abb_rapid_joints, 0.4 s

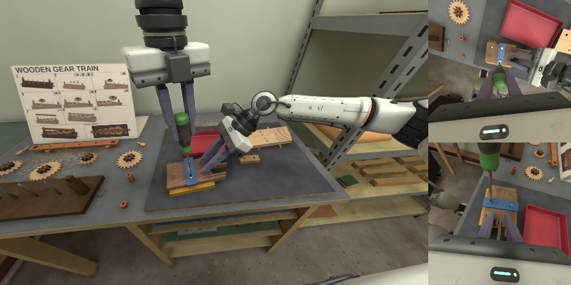R joints 93 48 -96 103 -61 54 -46, 457 -58 62, 0 65 -76, 100 1 0, 30. L joints 137 4 -115 77 140 -86 80, 425 -10 229, 0 0 -100, 34 -94 0, 31. Torso joints 307. Base. Camera 150 -19 425, 74 -17 -65, -23 -97 0
T_ROB_R: MoveAbsJ [92.9,48.2,-96.4,103.1,-60.9,53.9,-46.1], vmax, fine, tool0;
T_ROB_R: g_MoveTo 30.3;
T_ROB_L: MoveAbsJ [136.9,4.1,-114.9,77.1,140.2,-85.9,80.0], vmax, fine, tool0;
T_ROB_L: g_MoveTo 30.7;
Set_torso [307.3];
Set_base [0.0,0.0,0.0];

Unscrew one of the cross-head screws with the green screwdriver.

T_ROB_R: MoveAbsJ [92.5,47.7,-97.0,102.9,-61.6,53.6,-46.0], vmax, fine, tool0;
T_ROB_R: g_MoveTo 30.0;
T_ROB_L: MoveAbsJ [137.6,3.8,-116.3,77.3,141.3,-85.0,132.0], vmax, fine, tool0;
T_ROB_L: g_MoveTo 0.0;
Set_torso [305.3];
